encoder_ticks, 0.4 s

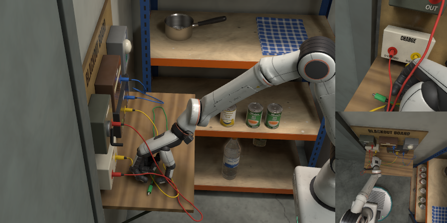R joints 9 22 114 66 29 -71, 670 47 8, 0 41 -91, 100 -2 -1, 11, tips 24 43 155, 25 89 157, 9 62 106, -14 57 94, -31 56 85. Torso joints 481. Base. Camera 492 1005 1160, 10 -75 -65, -99 -14 1
2151,2295,3346,2804,2382,1236,11,24,43,155,25,89,157,9,62,106,-14,57,94,-31,56,85,481,0,0,2048

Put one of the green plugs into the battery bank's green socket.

2126,2284,3358,2826,2344,1268,11,24,43,155,25,89,156,9,62,106,-14,57,94,-30,56,85,481,0,0,2048
